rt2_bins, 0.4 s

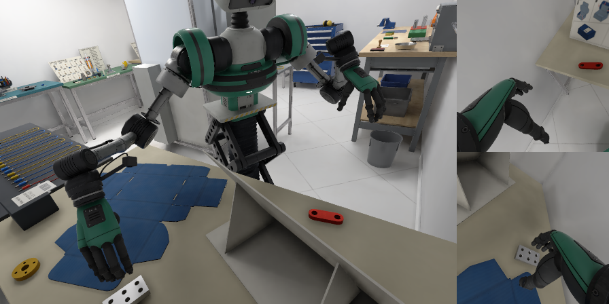R 436 -584 895, -2 0 -100, 100 3 -2, 76, tips 15 1 125, 21 92 126, 4 92 126, -13 93 122, -27 93 108. L 424 166 1016, 0 0 -100, -100 0 0, 96, tips 15 12 123, 21 -106 124, 4 -106 125, -12 -107 122, -28 -104 102. Base. Camera 867 -489 1333, -78 35 -51, 47 88 -11

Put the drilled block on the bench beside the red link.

0 155 117 124 128 127 156 53 128 128 128 128 128 128 128 128 128 128 128 128 128 128 128 128 128 128 128 128 128 0 128 128 128 128 128 128 128 128 128 128 128 128 128 128 128 128 128 128
